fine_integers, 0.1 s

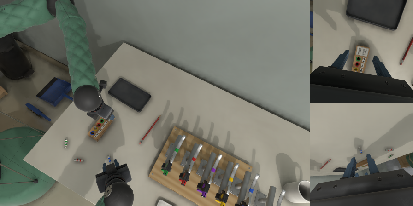R 618 -395 55, 0 64 -77, -100 0 0, 32. L 653 -183 74, 19 14 -97, 62 -79 0, 72. Camera 641 -571 876, 26 40 -88, 92 -37 10
61769,-39500,5493,-18180,18161,6597,3216,65349,-18276,7425,-28814,-9961,-3434,7200

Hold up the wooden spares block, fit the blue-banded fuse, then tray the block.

61703,-39164,3555,-18070,18236,6585,3216,65705,-18495,4941,-28941,-10001,-2890,7200
